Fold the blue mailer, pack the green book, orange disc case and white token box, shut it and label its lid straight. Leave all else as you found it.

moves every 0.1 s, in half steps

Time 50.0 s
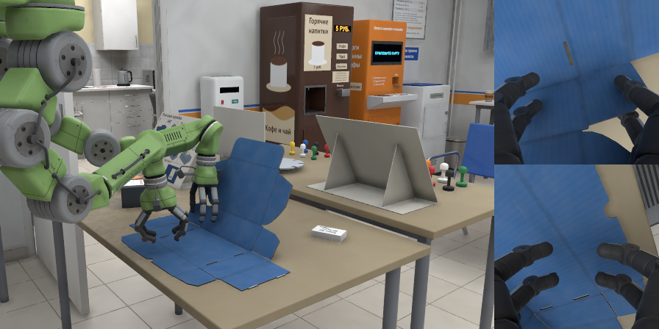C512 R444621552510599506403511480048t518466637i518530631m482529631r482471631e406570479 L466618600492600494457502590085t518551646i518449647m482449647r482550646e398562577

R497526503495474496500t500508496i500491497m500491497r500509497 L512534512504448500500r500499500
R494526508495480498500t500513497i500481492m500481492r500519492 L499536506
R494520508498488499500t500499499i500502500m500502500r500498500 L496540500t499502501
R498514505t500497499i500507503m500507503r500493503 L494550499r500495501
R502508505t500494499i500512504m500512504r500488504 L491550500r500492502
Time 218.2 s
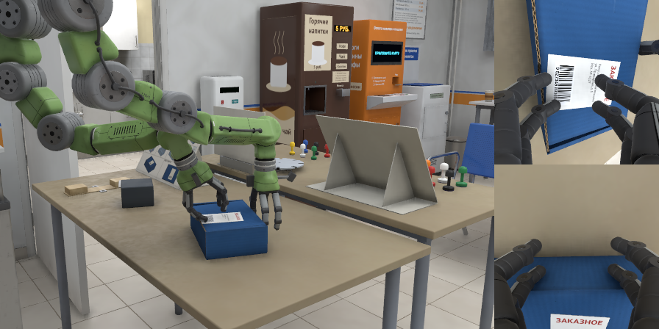C512 R512615576501600500528500404079t518452647i518547647m482548647r482452647e455532527 L474604565538590522588458523048t518528647i518464647m482473647r482528647e376549568

L483510499i500541489
L459500493i500540489m500491501
Rr500499499 L458482497i500534488m500488502
L460476502i500488504
L477482503i500473508m500496500
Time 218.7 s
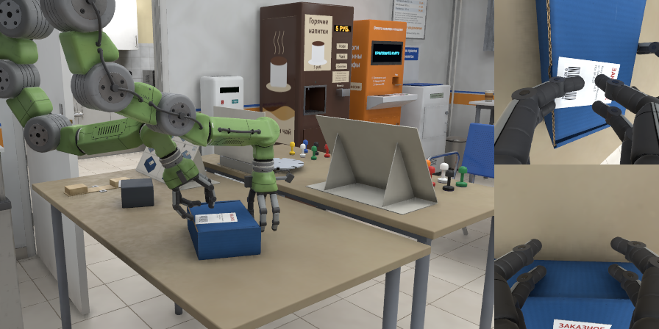C512 R510615576500600500529500404079t518452647i518547647m482548646r482452647e453533527 L466601565542588522586454521017t518528647i518495641m482465648r482528647e365551569

Li500472508m500504499
L500500500m500507499
hold
hold
hold
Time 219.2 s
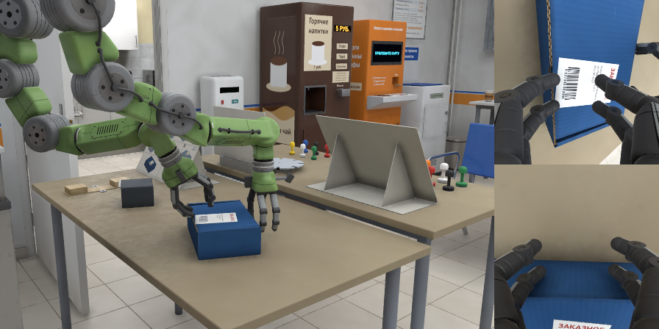C512 R510615576500600500529500404079t518452647i518547647m482548646r482452646e453533527 L466601565542588522586454520039t518528647i518473647m482471647r482528647e365551570

Li500499500
L496498498
hold
hold
hold
Rt500498501i500502501m500501501r500499501 L498500499
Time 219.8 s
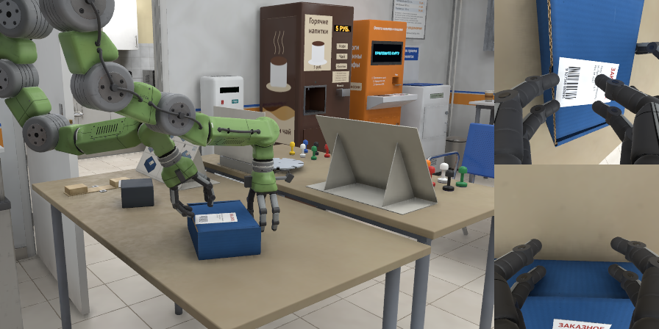C512 R510615576500600500529500404079t518452647i518548647m482548646r482452646e453533527 L466600565542588522586454520040t518528647i518472647m482471647r482528647e364551570

Rt500492502i500508502m500508502r500492502
Rt500486502i500517502m500517502r500483502
Rt500478500i500521500m500522500r500478500
Rt500484498i500518498m500518498r500482498
Rt500489498m500510498
